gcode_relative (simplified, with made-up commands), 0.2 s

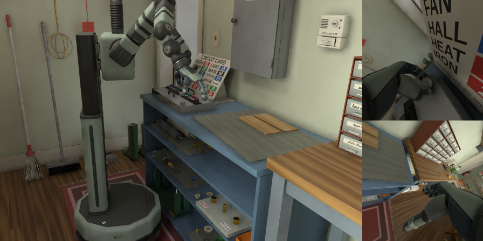R 343 -538 247, 0 0 -100, 77 -64 0, 81, tips 13 -10 103, 18 89 104, 3 90 105, -11 90 102. L 465 441 69, 0 0 -100, 31 -95 0, 28, tips 13 -19 104, 20 -60 105, 5 -60 106, -8 -34 55. Base. Camera 75 -1700 566, 17 93 -33, 98 -18 1

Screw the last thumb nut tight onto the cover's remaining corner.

T2 G91 G1 X0.0 Y0.0 Z0.0 A0.0 B0.0 C0.0 S26.8
T2 M100 (thumb) 0.4 -0.9 0.1
T2 M100 (middle) 0.0 1.9 0.0
